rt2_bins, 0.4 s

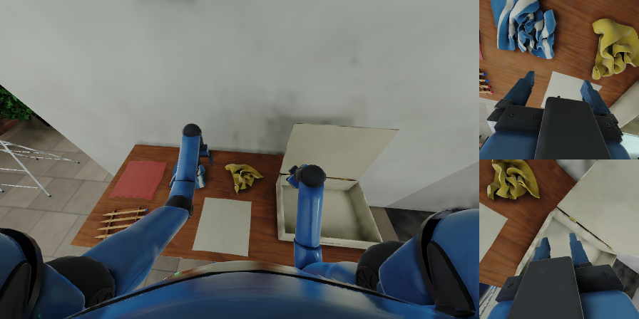R 466 -265 315, 50 -9 -86, 52 -77 38, 40. L 612 179 246, 0 0 -100, 0 -100 0, 94. Base. Camera 104 -3 947, 60 -2 -80, -4 -100 0

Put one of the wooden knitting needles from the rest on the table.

0 124 135 115 112 146 176 146 128 128 128 128 128 128 0 128 128 128
